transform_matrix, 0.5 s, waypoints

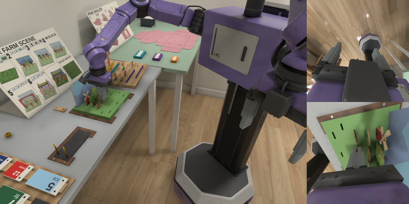R 569 -300 54, 0 0 -100, 61 -79 0, 2. L 459 365 306, 0 0 -100, 0 -100 0, 94. Base. Camera 800 476 595, -44 -67 -59, -84 55 0
right matrix: 0.793 0.609 -0.005 0.569 0.609 -0.793 0.000 -0.300 -0.003 -0.003 -1.000 0.054; gripper: 0.002
left matrix: 1.000 -0.001 0.000 0.459 -0.001 -1.000 0.000 0.365 0.000 0.000 -1.000 0.306; gripper: 0.094
base: 0.000 0.000 0.000

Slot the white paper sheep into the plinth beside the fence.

right matrix: 0.794 0.609 -0.004 0.569 0.608 -0.794 -0.002 -0.300 -0.004 -0.001 -1.000 0.042; gripper: 0.000
left matrix: 1.000 -0.001 0.000 0.460 -0.001 -1.000 0.001 0.365 0.000 -0.001 -1.000 0.306
